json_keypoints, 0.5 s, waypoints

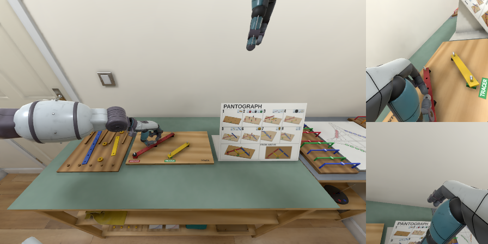R 689 -14 528, 0 0 -100, 99 -11 0, 119, tips 21 -14 152, 30 130 154, 6 130 155. L 591 342 45, 0 -14 -99, -95 32 -5, 3, tips 24 -40 133, 27 -73 136, 8 -55 82. Base. Camera 210 30 570, 72 27 -63, 35 -94 0
{"right": {"points": [689.1, -13.4, 648.2, 619.9, -6.1, 528.2, 758.0, -21.4, 528.1], "thumb": [21.3, -13.6, 151.9], "index": [29.9, 129.6, 153.6], "middle": [5.8, 130.3, 154.5]}, "left": {"points": [591.0, 358.8, 164.3, 580.1, 346.2, 44.9, 602.3, 338.6, 45.9], "thumb": [24.3, -39.8, 133.4], "index": [27.1, -72.8, 135.8], "middle": [8.4, -54.6, 81.6]}, "base": [0.0, 0.0, 0.000]}

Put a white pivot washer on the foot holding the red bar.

{"right": {"points": [689.1, -13.5, 647.9, 620.1, -6.3, 527.9, 758.3, -21.3, 527.9], "thumb": [21.2, -13.5, 151.9], "index": [30.0, 129.5, 153.6], "middle": [5.7, 130.2, 154.5]}, "left": {"points": [590.4, 359.7, 149.7, 581.3, 346.5, 30.3, 600.2, 340.1, 31.3], "thumb": [24.9, -44.6, 131.5], "index": [27.8, -68.5, 133.9], "middle": [8.4, -54.6, 81.5]}, "base": [0.1, -0.1, 0.000]}
